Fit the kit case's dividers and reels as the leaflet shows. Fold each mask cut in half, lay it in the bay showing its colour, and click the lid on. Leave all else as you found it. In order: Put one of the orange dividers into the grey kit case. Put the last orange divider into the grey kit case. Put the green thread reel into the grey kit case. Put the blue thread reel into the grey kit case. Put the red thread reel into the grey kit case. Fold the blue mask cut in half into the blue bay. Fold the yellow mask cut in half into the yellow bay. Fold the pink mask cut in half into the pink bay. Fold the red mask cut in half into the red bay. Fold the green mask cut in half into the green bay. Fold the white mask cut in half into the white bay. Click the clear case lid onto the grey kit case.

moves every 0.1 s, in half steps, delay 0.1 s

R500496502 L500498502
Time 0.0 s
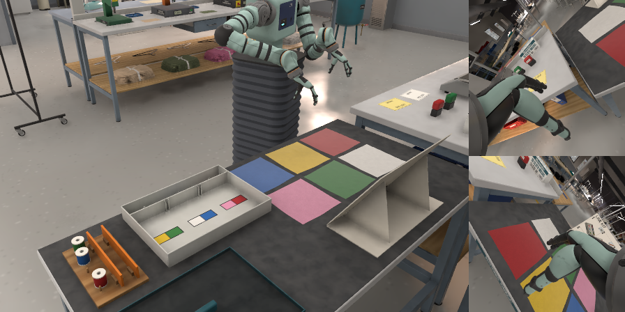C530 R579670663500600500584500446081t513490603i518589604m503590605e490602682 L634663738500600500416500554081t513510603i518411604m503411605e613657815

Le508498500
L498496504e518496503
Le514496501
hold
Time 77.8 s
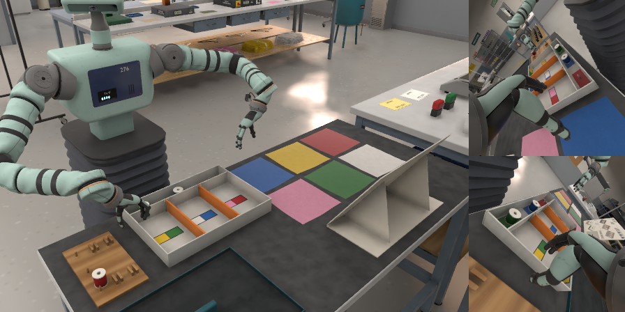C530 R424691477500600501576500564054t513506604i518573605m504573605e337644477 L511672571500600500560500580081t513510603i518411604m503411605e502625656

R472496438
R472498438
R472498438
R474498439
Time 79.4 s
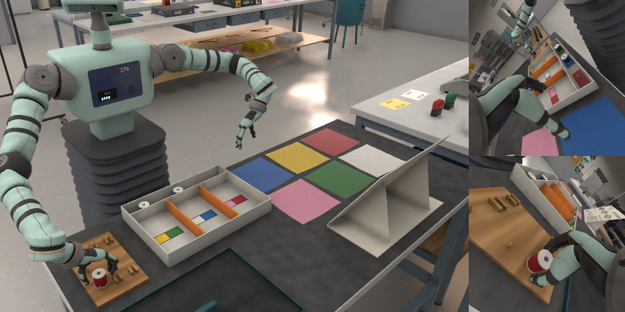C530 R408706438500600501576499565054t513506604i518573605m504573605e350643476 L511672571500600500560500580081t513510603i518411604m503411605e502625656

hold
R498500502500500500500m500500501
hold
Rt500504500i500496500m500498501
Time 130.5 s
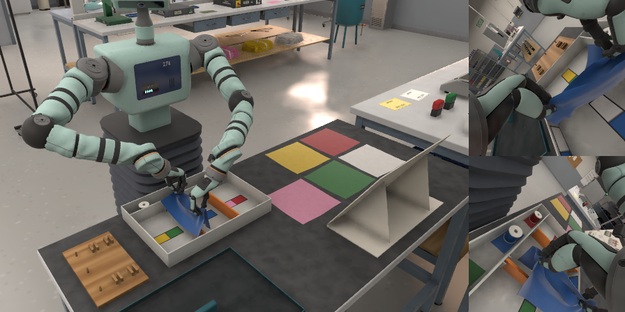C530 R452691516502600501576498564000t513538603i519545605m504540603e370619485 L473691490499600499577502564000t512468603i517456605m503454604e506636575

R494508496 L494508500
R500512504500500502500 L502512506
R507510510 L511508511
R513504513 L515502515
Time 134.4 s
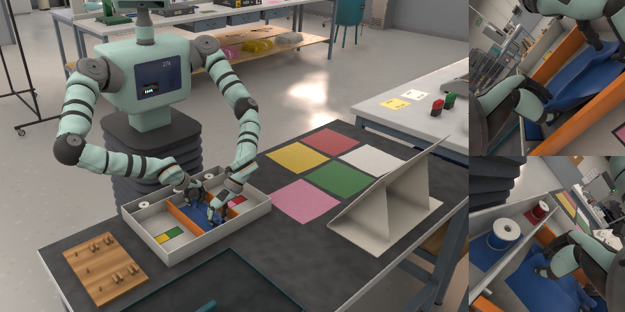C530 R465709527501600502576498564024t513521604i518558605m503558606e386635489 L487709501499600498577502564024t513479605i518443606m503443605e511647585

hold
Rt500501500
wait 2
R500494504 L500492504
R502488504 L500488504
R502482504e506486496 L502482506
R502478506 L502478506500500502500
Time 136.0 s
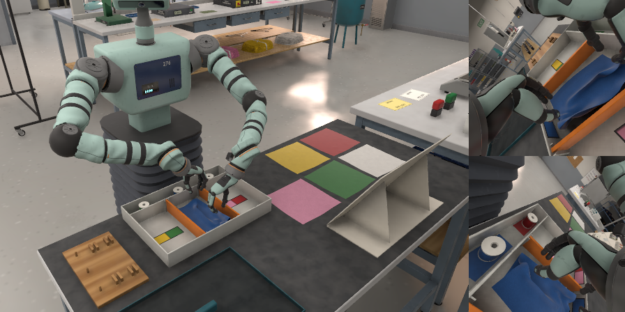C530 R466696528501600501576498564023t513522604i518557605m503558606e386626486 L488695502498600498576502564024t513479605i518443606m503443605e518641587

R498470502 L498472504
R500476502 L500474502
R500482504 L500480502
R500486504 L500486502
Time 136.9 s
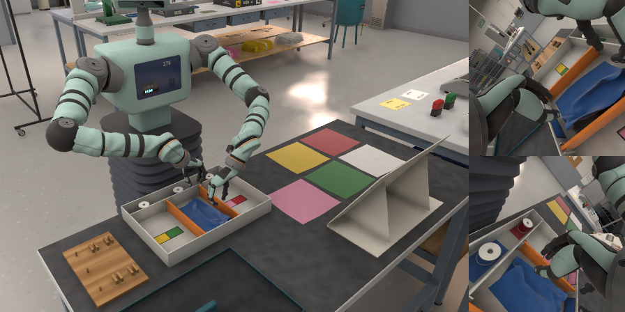C530 R466689528501600501576498564023t513522604i518557605m503558606e386622485 L488689502498600499576503564024t513479605i518443606m503443605e521637587

B500511500
B500522500
R507496510498500500500 B500533500
B501543500
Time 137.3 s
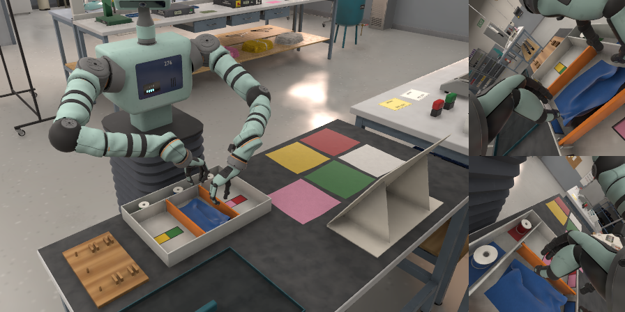C530 R469689530502600502576497564023t513522604i518557605m503558606e390622488 L491689505498600499577502564024t513479605i518443606m503443605e525637591

B501551500
R502498504 B500558500
L498496502 B500562500
B501563499
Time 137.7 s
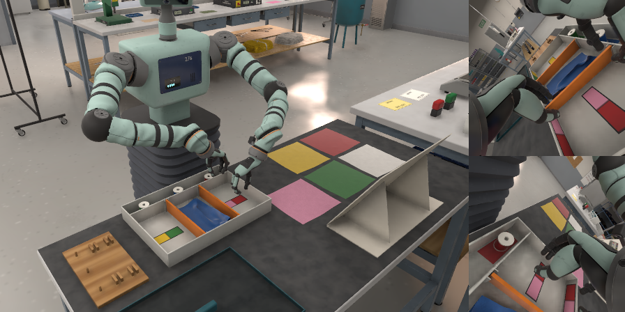C530 R487689545502600501576498564023t513522604i518557605m503558606e407622502 L509689520498600499576503564024t513479605i518443606m503443605e542638605

B501563499
B500561500
B500556500
B501549500
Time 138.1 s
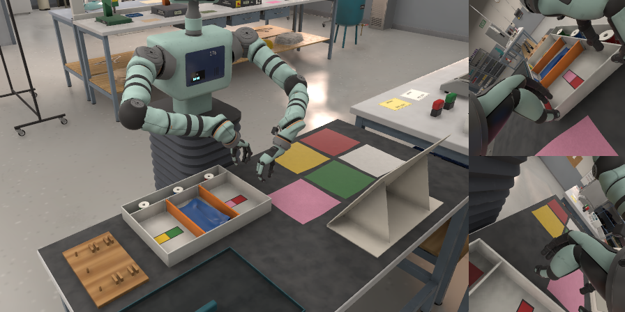C530 R508689563502600501577498564023t513522604i518557605m503558606e427622520 L530689538498600499577503564024t513479605i518443606m503443605e563637622

B501540500
B500530500
B500519500
B500508500
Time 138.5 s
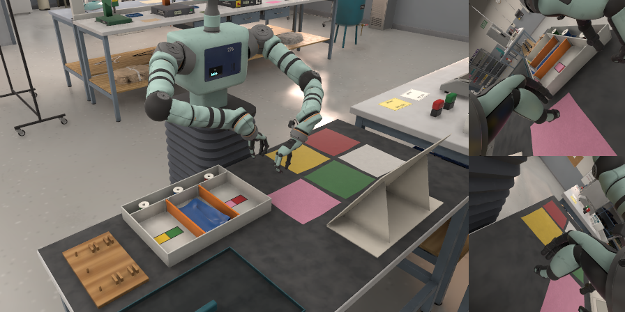C530 R523689575501600501577499564023t513522604i518557605m503558606e441622532 L545689550497600498577503564024t513479605i518443606m503443605e577637634

hold
hold
hold
hold
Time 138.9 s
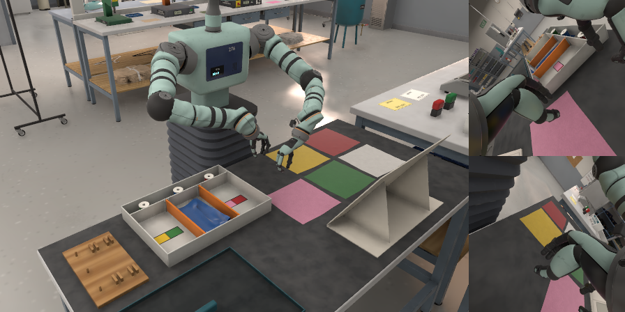C530 R524689576502600501577498564023t513522604i518557605m503558606e443622533 L545689550498600499577502564024t513479605i518443606m503443605e578637635

hold
hold
hold
hold
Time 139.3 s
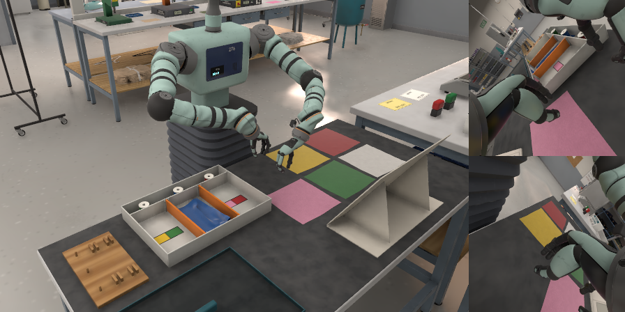C530 R524689576502600501577498564023t513522604i518557605m503558606e443622533 L546689551498600499577503564024t513479605i518443606m503443605e578637635

R503498510t500497500i500503500m500502500 L503498510t500502500i500498500m500498501
R509498519t500491500i500508500m500508500 L509498519t500507500i500492500m500492501
R516498527t500489500i500510500m500510500 L516498529t500510500i500490500m500490500
R520498537 L520498537
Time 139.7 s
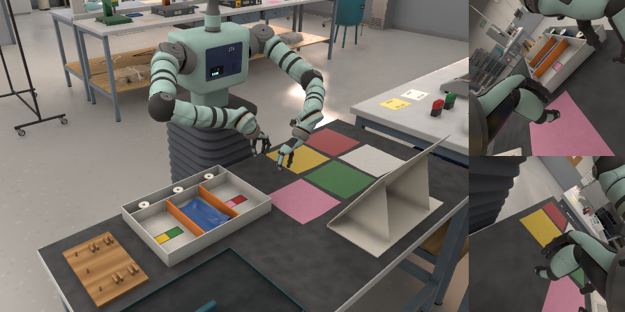C530 R525689578502600501577498564028t513519604i518560605m503560606e445622533 L546689552498600499577502564028t513480605i518441606m503440606e580638637

R525500547 L525498545
R529500552 L529500550
R529500554 L531500554
R529500554 L529500554
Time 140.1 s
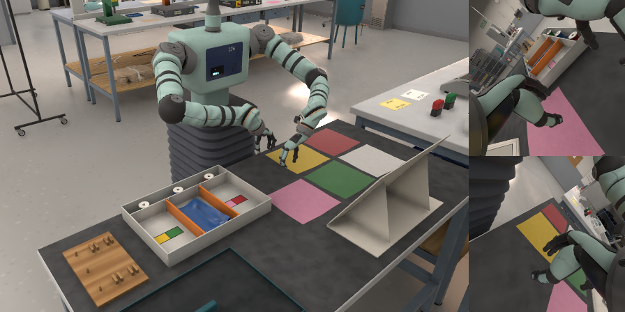C530 R530690587501600501577498564044t513511604i518567605m503568606e453625535 L552689561498600498576503564043t513488605i518433606m503433605e586639646

R529500552 L529500554
R529498552 L529500554
R529498554 L529500552
R529500554 L529500552
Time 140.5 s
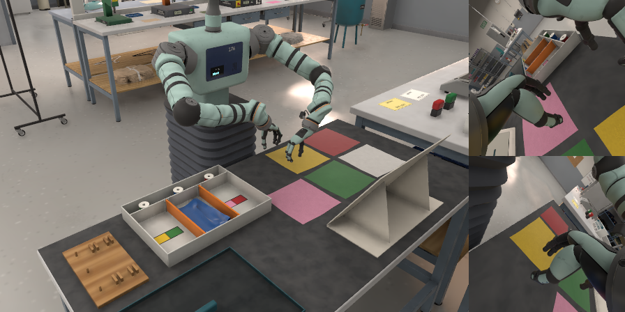C530 R537690599501600501577498564044t513511604i518567605m503568606e463629539 L558690573498600498576503564044t513489605i518433606m503432605e592639658

R527500552 L529500552
R527500552 L529502554
R529500554 L529500552
R529500552 L529500552
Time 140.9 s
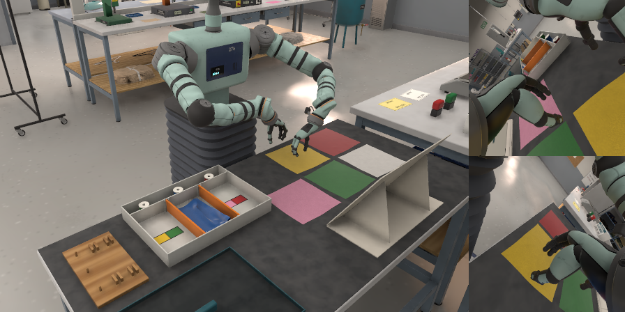C530 R544691611501600501577498564044t513511604i518567605m503568606e474633545 L565691585498600498577503564044t513489605i518433606m503432605e596639670

R527502550 L527504550
R527506546 L527508546
R524516541 L524516541502500498500
R522526535 L522526533
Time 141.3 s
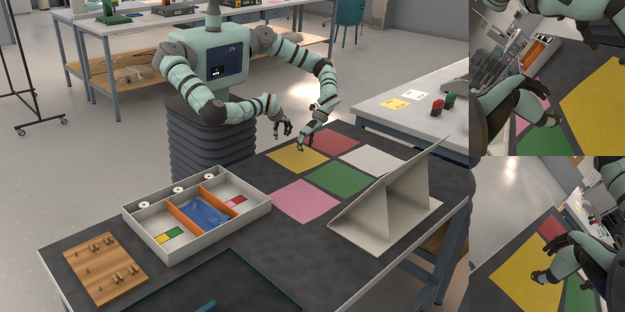C530 R551692622501600501577499564044t513511604i518567605m503568606e483636553 L572692596498600498577503564044t513489605i518433606m503432605e598637681

R518530525 L520530525
R513528515 L515528515500500500500
R509522509 L509522509
R504516506 L504516508
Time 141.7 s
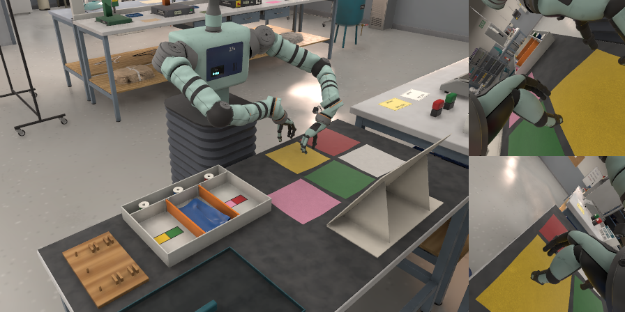C530 R555699628501600501577499564044t513511604i518567605m503568606e487641560 L577699602498600499577502564044t513489605i518433606m503432605e597640686

R500508504 L500508504
hold
hold
L498496500
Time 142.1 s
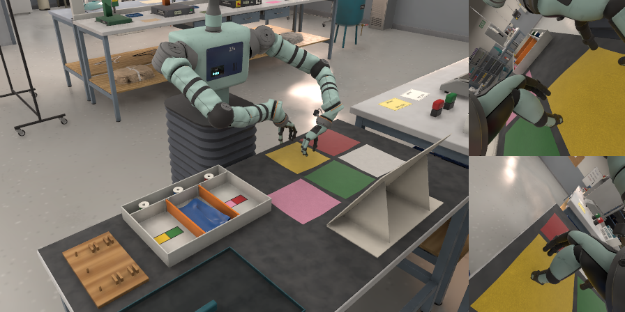C530 R556702629502600501577498564044t513511604i518567605m503568606e488643562 L578702603498600499577502564044t513489605i518433606m503432605e597641687

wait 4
R496496500 L496496498
R496496498
L496498498
hold
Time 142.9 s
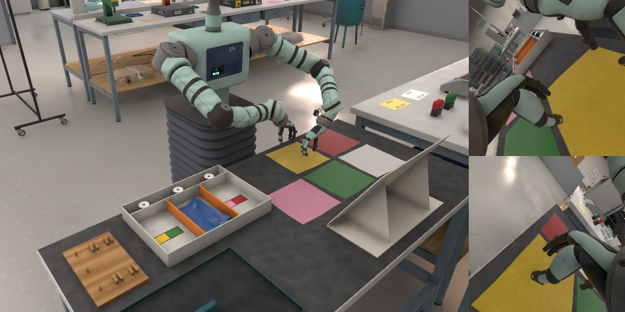C530 R556702628502600501577498564044t513511604i518567605m503568606e487643562 L578702603499600499577502564044t513489605i518433606m503432605e597641687

L496496500
hold
R496500500 L498498500
R496502500 L498502500
R498506502 L498506500500502500500
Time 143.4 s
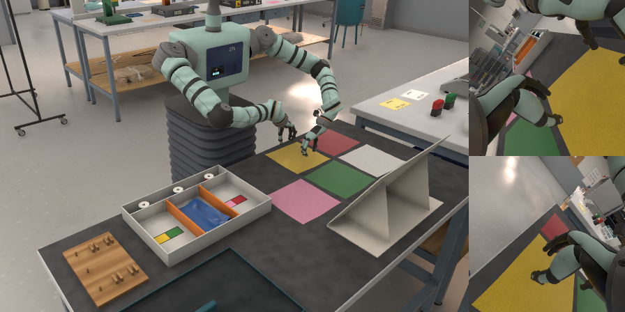C530 R556702628502600501577498564044t513511604i518567605m503568606e487643562 L578702603498600499577502564044t513489605i518433606m503432605e597641686

R500512502500502500500 L498510502
R500516502 L498516502500502500500
R500518504500504500500 L498520500
R500520504 L498520500500502500500
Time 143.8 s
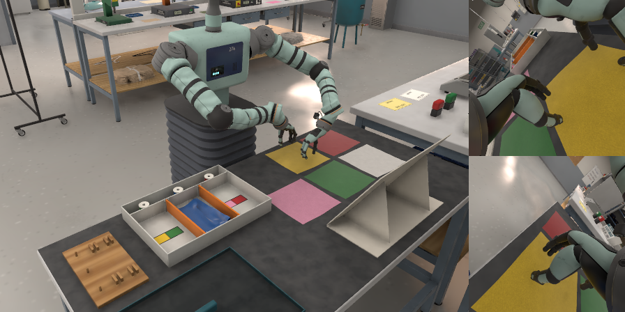C530 R557705629501600501577498563044t513511604i518567605m503568606e487644563 L578705603498600499578502563044t513489605i518433606m503432605e596643686

R502522504 L498522502500504498500
R500520502500502500500 L498520502500504498500
R500518502500504500500 L498516500
R500512502 L498510500
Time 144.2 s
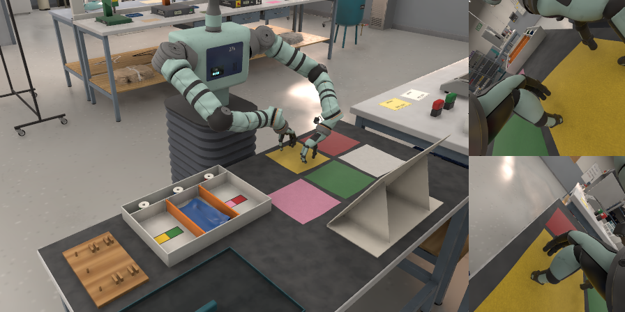C530 R557711629501600501579499562044t513511604i518567605m503568606e487648566 L578711603498600499579502561044t513489605i518433606m503432605e594646685

R498508502500502498500 L498506500500502500500
R498504502 L498504500
hold
hold
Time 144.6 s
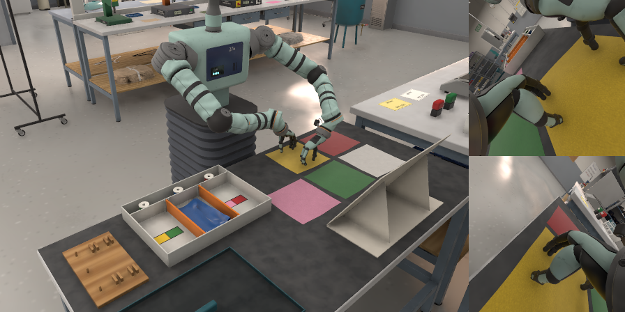C530 R558713630502600501580498561044t513511604i518567605m503568606e487649567 L578713603498600499580502560044t513489605i518433606m503432605e593647684

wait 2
R496500500 L498500500
R496502500 L496502500
R498502500 L496502500
L498504500
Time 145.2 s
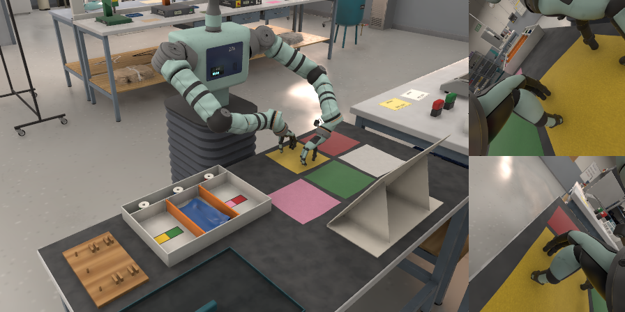C530 R558713630502600501579498561044t512511604i518567605m503568606e486650567 L578713603498600499580502560044t512489605i518433606m503432605e593647684

hold
L498502502
Rt501501501
hold
Lt501500500
hold
R498504500
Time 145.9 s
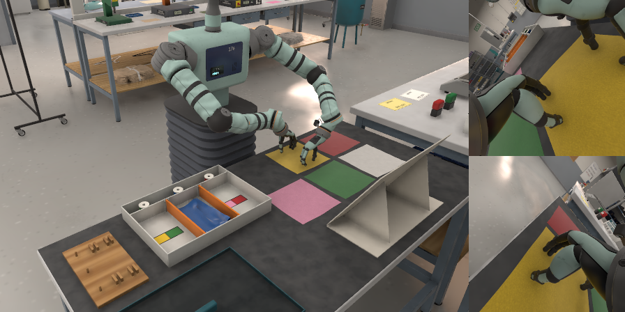C530 R558713630501600501579498561044t512511605i518567605m503568605e487649567 L578713603499600499580501560044t512489604i518433606m503432605e593647684

hold
Rt501505500i500496500m500496500 Lt501499500i500501500m500502500
R498502498 Lt501495500i500504500
Rt500504500m500496500 Lt501489499i500507499m500503500
R498502500t500505499i500497499 Lt502482497i500511498m500505499
Rt500511498i500494499m500497499 Lt502481497i500510498m500505499
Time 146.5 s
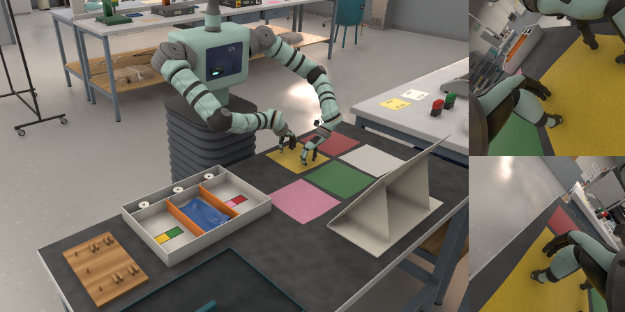C530 R558713630501600501579499561040t513512605i518564605m503564605e487649567 L578713603499600499580501560041t512488604i518436605m503434605e593647684

Rt500502500i500499500m500499500 Lt501482497i500508499m500505499
R498500500t500506499i500498500m500498499 Lt500506501i500494501m500499501
Rt500503500i500503500m500501500 Lt499513502
Ri500502500 Lt499517502i500491501
